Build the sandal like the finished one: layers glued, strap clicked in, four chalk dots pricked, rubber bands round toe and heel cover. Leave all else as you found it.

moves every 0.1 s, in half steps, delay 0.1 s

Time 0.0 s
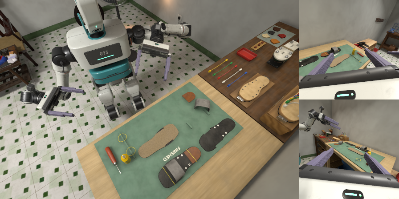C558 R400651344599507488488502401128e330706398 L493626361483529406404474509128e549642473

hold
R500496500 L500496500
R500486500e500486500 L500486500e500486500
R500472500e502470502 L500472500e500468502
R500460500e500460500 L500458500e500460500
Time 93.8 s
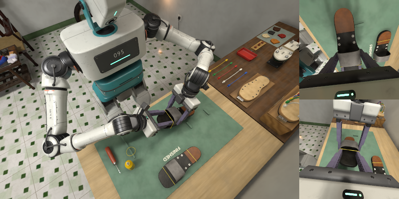C558 R512662326566564539551501414054e397642289 L520670330470594482551500414083e565630409

R502498502500500498490
R500498502500500498490
R500498502500498500490
R500498500500498500490
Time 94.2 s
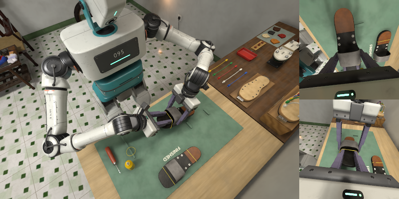C558 R512662326567563539550500414036e397643289 L520670330470594482551500414083e565630409

R502498502500500498490
R500498502500500498490
hold
R500498500500500500492
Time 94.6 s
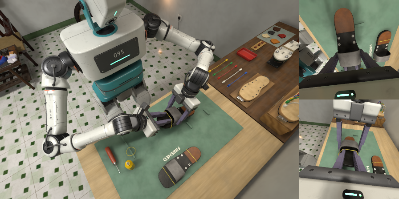C558 R512662326566564539551500414026e397643289 L520670330470594482551500414083e565630409

R502498500
hold
hold
R500502500495500510500
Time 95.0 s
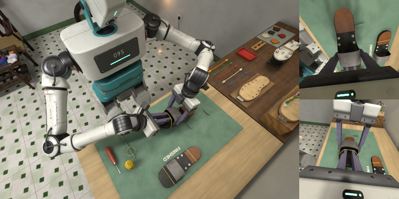C558 R513662326566564539551500414018e397642289 L520670330470594483551500414083e565630408

R500502500488500523500
R500502500483500531503
R498504498481500532500
R496504498479500532500
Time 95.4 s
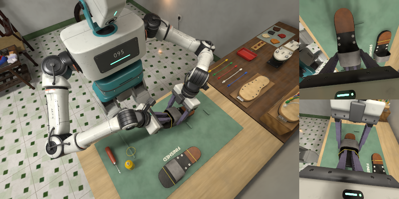C558 R513662326558573535551501414018e406637287 L520670330470594483551500414083e565630408

R496504498479500532500
R498502498481500532497
R496500498481500532500
R496500498481500530500
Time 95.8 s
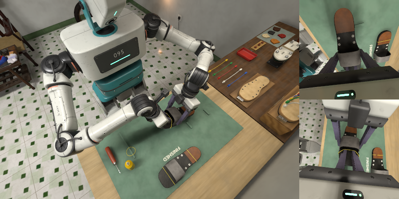C558 R512663325535591521551501414021e421627286 L520670330471594483551500414083e565630408

R494500497483500527496
R488496495490500517500
R483490490495500508503
R479482488
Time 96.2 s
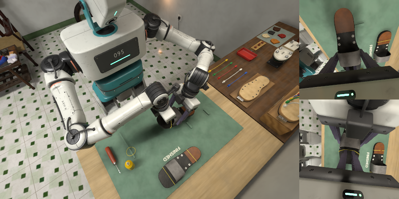C558 R510663325517598511551501414018e433619289 L520670330470594483551500414083e565630408

R481474488
R481466488
R483464490
R489478493
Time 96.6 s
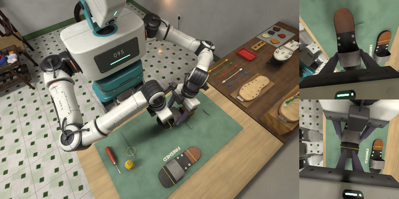C558 R507659322516598510551500414021e430616287 L520670330471594483551500414083e565630408

hold
hold
hold
hold
R485484491500502500500e487476491 L500500500496512498500
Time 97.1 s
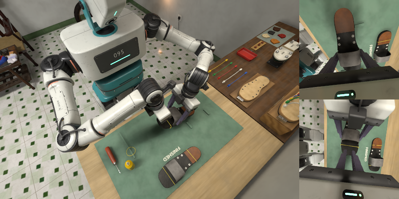C558 R505655321516598510551500414021e429615287 L520670330471594483551500414083e565630408

R470474481502506502492e466466481 L500502500490528495500
R460490474502520504500e462480482 L500504500487542493500
R459516470503536508500 L500506502485552491500
R457532468505546509500 L500506502481560488500
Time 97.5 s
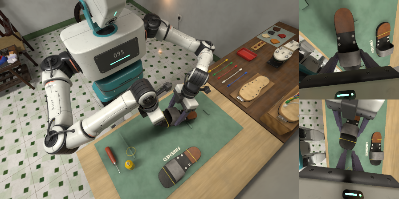C558 R498652317515598509541502409021e423610284 L519671330470594483528491404083e565630409

R455540468503550510500 L500506500479564488500
R453544467503552510500 L500506500479566486500
R455544466503552510500 L500506500479566486500
R453544465501552510500 L500506500479568488500
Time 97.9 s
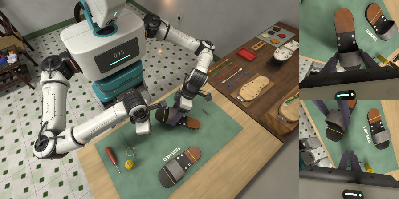C558 R488661310511599507503507400013e414614281 L519672330471594483479476405083e565630409

R453544467501552510500 L500506500479568488500
R455544468499552508500 L500508500477568488500
R455542468499554508500 L500508502477568488500
R455542466499554508500 L500506502479566488500
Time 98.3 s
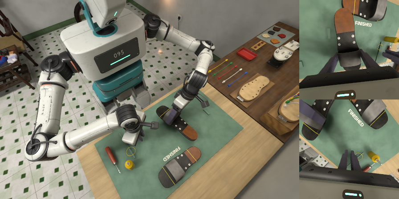C558 R479670303507600504468506405013e404618280 L519674330470594483438467429083e566630410

R455544466499552508500 L500506500479566488500
R457542468497550506500 L500506500477568486500
R459538470497548506500 L500506500477568486500
R466530477497538506500 L498506500479568488500
